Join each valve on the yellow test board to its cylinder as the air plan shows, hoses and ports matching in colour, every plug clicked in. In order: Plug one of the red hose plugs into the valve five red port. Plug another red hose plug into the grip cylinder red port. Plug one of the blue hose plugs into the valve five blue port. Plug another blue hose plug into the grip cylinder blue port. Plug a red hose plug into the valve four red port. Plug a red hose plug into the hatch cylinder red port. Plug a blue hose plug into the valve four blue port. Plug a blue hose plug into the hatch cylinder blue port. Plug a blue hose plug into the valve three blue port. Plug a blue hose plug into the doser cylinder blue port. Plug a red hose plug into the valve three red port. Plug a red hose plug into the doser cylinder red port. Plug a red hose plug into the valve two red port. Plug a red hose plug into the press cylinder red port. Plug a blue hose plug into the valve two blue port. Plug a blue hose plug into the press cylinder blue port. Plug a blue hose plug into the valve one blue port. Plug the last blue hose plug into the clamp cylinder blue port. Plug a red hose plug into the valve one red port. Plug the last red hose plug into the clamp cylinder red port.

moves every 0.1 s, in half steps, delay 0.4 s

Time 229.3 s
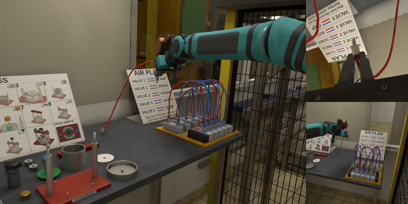C513 R508535518466550579408500460012

R568548454500546498500
R568546456500546498500
R569548455500546498500
R568550456500546498500
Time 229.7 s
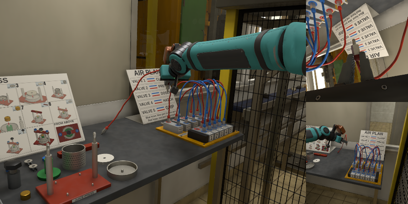C513 R520544510489550586401500488012

R571556469500544498500
R571562488500542498500
R567570523499534498500
R557570554499524498500
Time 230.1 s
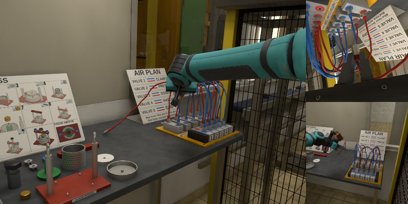C513 R533554502514550585401500516012

R547570569500514500500
R538564566500508500500
R530552550
R521542534
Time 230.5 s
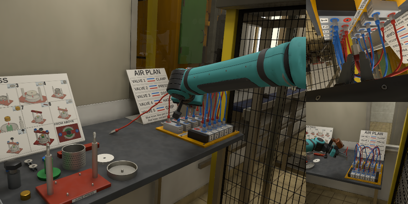C513 R545566502534550580408500539012

R511524517
hold
hold
R501496497
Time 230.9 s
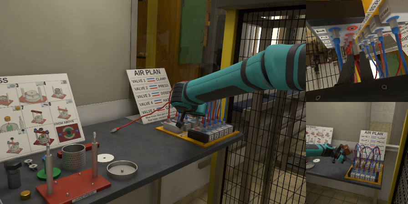C513 R552578514538550578410500544012

hold
hold
hold
R498496496
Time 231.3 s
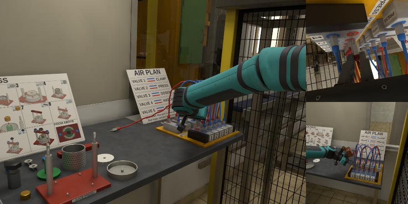C513 R552580515538550578410500544012

hold
hold
hold
hold
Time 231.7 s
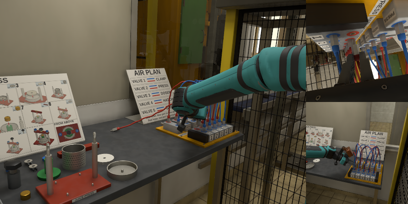C513 R552580515538550578410501544012

hold
R500504496497500504500
R498510496492500506500
R498508496
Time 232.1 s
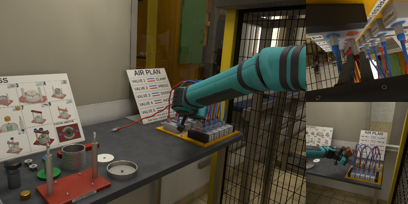C513 R552580515538550578410501544012

R499506498495500504500
R501508497
R501514497
hold
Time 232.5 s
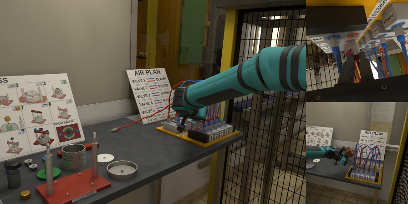C513 R552581515537553576410500544012

hold
R501502497500500500500
hold
hold
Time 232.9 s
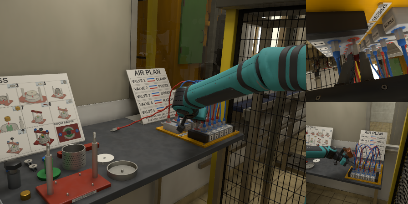C513 R552583515536555576410499544012

hold
hold
R499506498502500499500
R499510498504500498500
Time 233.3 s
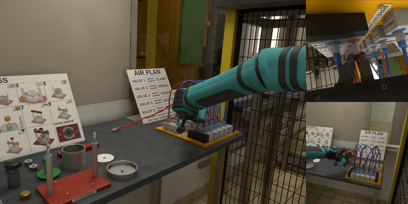C513 R552583515536554576410499544012

R499516498
R500520500
R500522500
R500524500498500501500
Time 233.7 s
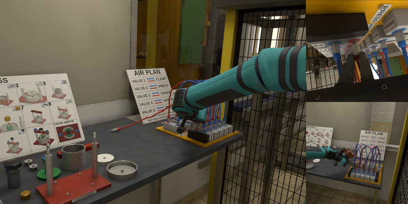C513 R552584515537553576410499544012

hold
hold
R502504499
R502494499
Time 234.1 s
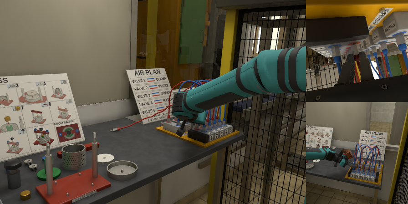C513 R552586514537551578410499544012

R502492499
hold
hold
R501496497500500500500
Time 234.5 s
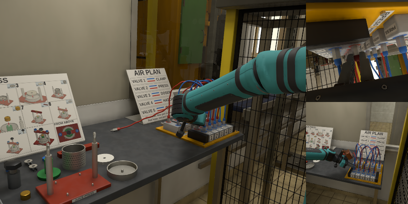C513 R552586514537551577410499544012

hold
hold
hold
R501496497500500500500
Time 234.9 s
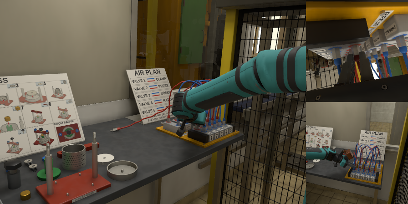C513 R552586515537553576410500544012

hold
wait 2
R501496497500500500510
R501498497502500499507
R501498497
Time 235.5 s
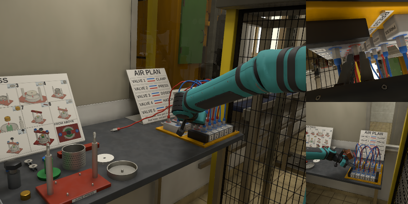C513 R552586515537554576410500544012

R494486487
R486464471502500499500
R477446449501492497500
R474440433498482496500
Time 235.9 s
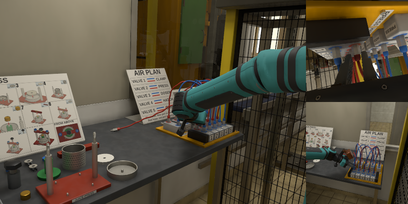C513 R552586515537553576410500544019

R472444427493470494500
R472452429491462495500
R473460438492458495500
R473464443492458494500
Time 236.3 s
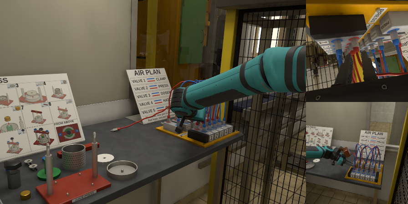C513 R548578507534552578408501539019

R468470458490458494500
R460478478491458493506
R450488502489458493500
R444496521490458494500
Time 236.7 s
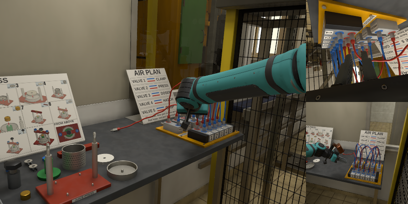C513 R543571495516556581401507515019

R440500531490456493500
R439500535493456495500
R438500534491458494500
R438500537491458493500
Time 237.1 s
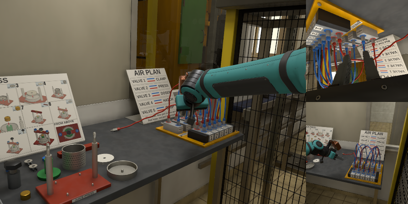C513 R534568494497561579401512488025

R438502537491458495500
R438500537492456494500
R438500537489456494500
R436500536490456494500
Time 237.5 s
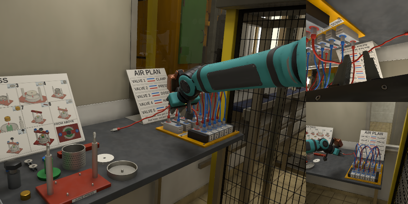C513 R522569500479566572409514461025

R436502538492458494500
R436502535492458494500
R437502536491458494500
R436502536489456494500
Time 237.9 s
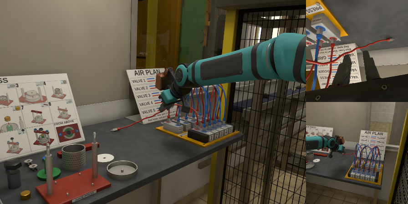C513 R510569508464571560424515436025

R436506535491456495500
R436510531491458494500
R436518525492458493500
R435524522490458494500
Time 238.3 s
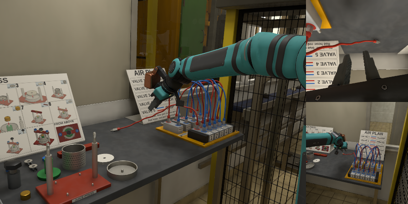C513 R498570515453576544445513418025

R435532519491458493500
R436534518490458495500
R436532517490458494500
R438532518491458493500
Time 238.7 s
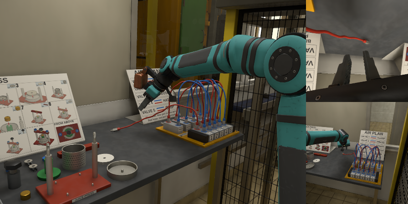C513 R486573521447581525470510405025

R439532516491460495500
R444534514492464496500
R458536510494472496500
R473540505496482498500
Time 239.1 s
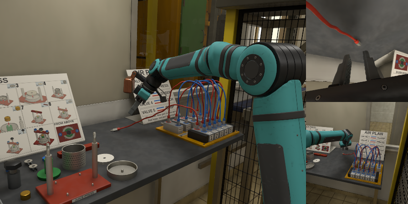C513 R474580525447584506497505400025

R486530500
R494514499
R498502498500500500500
hold
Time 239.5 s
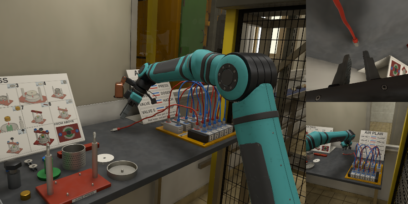C513 R466587527449586492516501401025

hold
R500500498
R498514498499510504500
R496528497499520508500
R495538495498526510500
